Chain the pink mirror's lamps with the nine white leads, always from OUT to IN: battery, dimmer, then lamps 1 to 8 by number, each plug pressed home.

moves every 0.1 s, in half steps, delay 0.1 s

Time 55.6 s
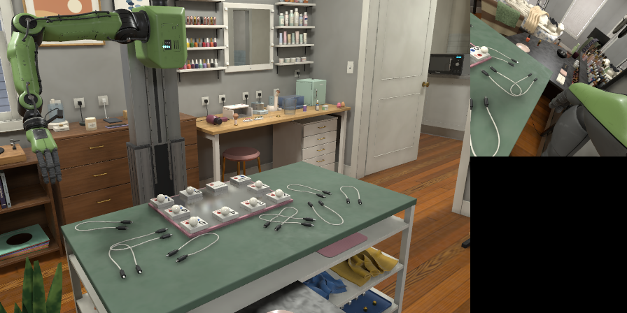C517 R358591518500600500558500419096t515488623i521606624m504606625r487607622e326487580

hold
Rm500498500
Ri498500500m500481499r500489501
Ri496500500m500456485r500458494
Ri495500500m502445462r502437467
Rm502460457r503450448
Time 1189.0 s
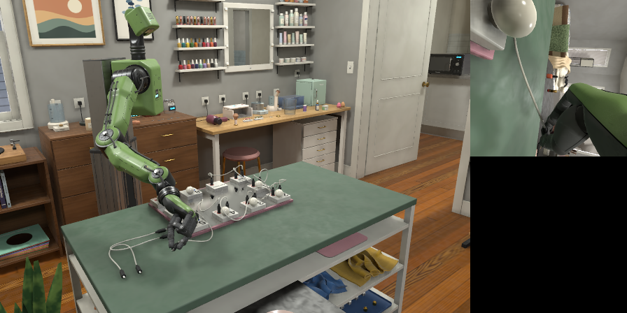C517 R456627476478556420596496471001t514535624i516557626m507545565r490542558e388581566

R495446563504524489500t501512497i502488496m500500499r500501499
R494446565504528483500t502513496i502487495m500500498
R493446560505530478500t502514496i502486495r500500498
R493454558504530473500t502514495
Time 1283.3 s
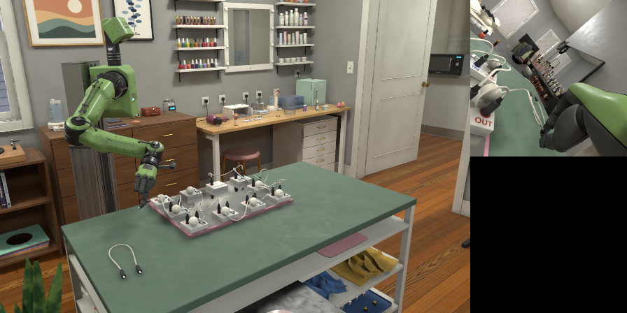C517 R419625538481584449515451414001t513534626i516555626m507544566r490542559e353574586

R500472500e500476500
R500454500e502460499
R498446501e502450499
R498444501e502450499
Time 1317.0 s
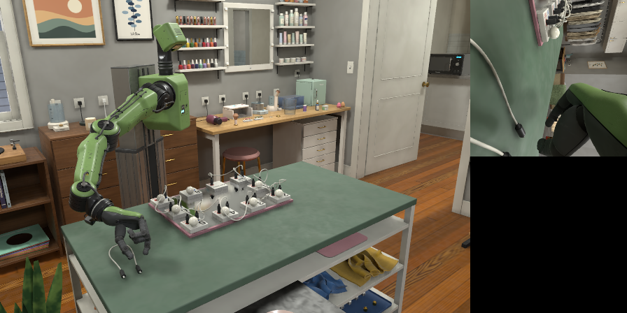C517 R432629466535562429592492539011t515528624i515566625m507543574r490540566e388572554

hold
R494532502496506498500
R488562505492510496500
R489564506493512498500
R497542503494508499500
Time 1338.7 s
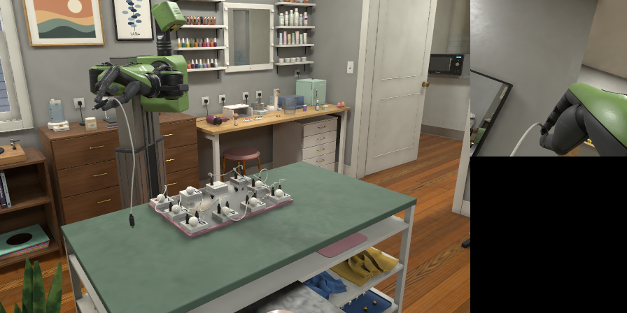C517 R422530464456553427449419471001t514535624i516557626m507545566r490542558e396526550

R503500497476498471500
R502500496477498469500
R500502497477498469500
R500502500474500469500
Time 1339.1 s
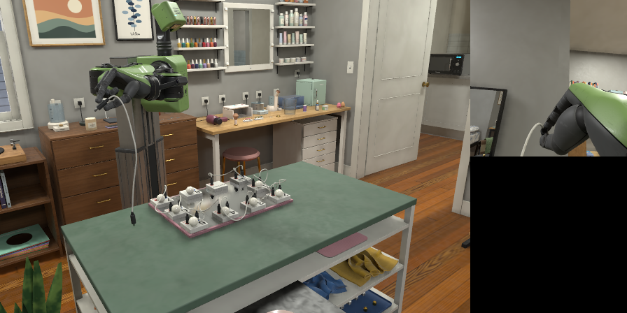C517 R423530463468548418433428484001t514535624i516557626m507545566r490542558e396527550

R500500500474500469500
R500500500476500471500
R498500501477500469500
R500502503477500472500
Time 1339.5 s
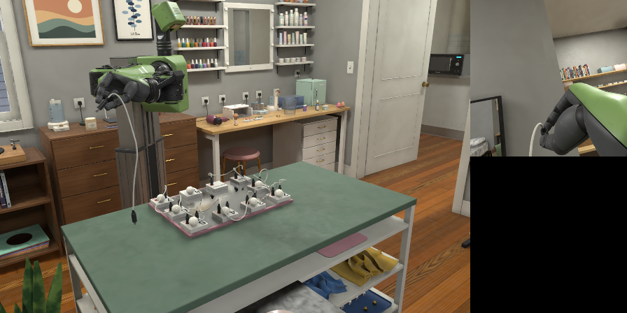C517 R423530462477538410419442496001t514535624i516557626m507545566r490542558e396528550

R500502503480500475500
R500502503482500478500
R498502504485500482500
R498500504487502485500
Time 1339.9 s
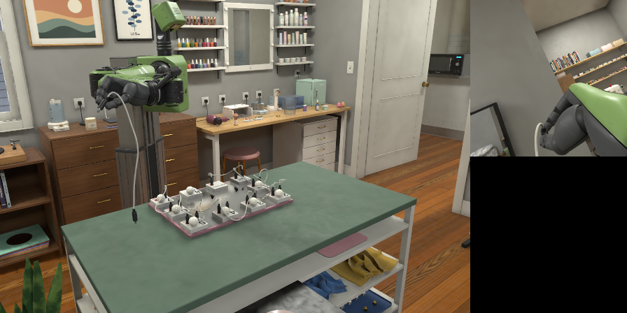C517 R424530462483529406410457503001t514535624i516557626m507545566r490542558e396529550

R497500503490502488500
R498500501492500491500
R500500503494500492500
hold
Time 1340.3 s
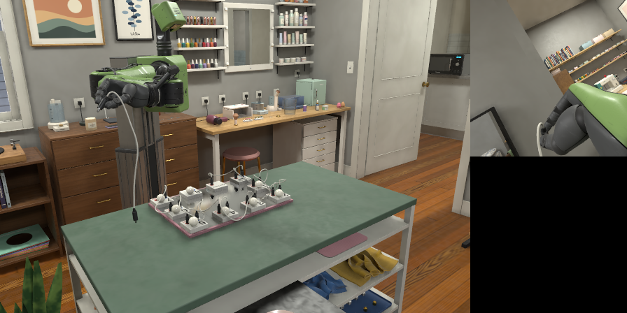C517 R423530462485523404407465506001t514535624i516557626m507545566r490542558e395530550

hold
hold
hold
hold
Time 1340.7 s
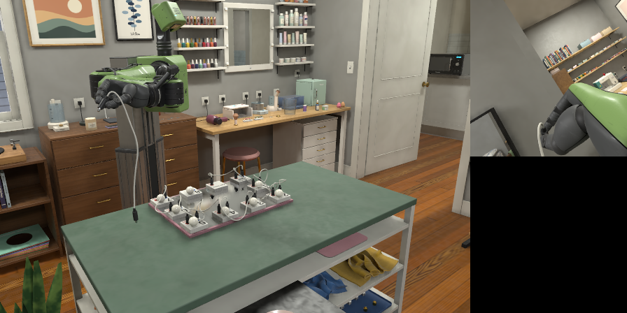C517 R423530463485522404406466507001t514535624i516557626m507545566r490542558e395530550

hold
B498500501
B490500505
B479500512
B468500517
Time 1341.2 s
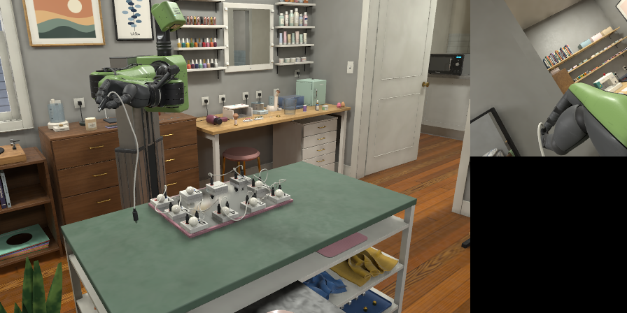C517 R424530463486523404406466506001t514535624i516557626m507545566r490542558e395530550

B458499521
B448499527
R498498501 B441499532
B435498535
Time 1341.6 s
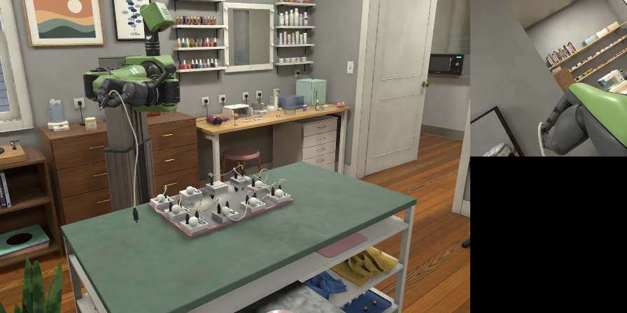C517 R422530469492522403406466500001t514535624i516557626m507545566r490542558e388530554

B432498539
R501500502 B429498540
B429498539
B431498540
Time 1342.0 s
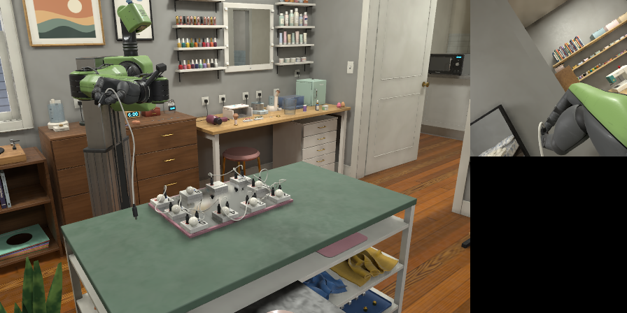C517 R417530478502522403407466490001t514535624i516557626m507545566r490542558e374530559

B435498538
B440498534
B447498530
R502500499 B455499525
